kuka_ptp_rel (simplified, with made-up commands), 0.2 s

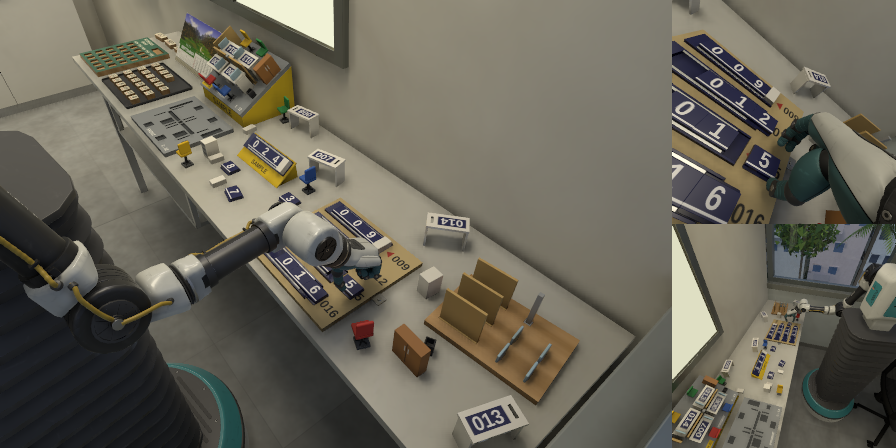R joints 8 16 81 13 -52 4, 493 -353 56, 1 0 -100, 99 -10 1, 45, tips 15 16 124, 23 77 125, 7 76 125, -10 40 66, -21 39 60. Torso joints 458. Base. Camera 51 -752 754, 52 53 -68, 70 -71 -1

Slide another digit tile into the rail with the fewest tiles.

PTP_REL {A1 0.17, A2 0.00, A3 -0.12, A4 -0.23, A5 -0.32, A6 0.31}
GRIP(45.1)
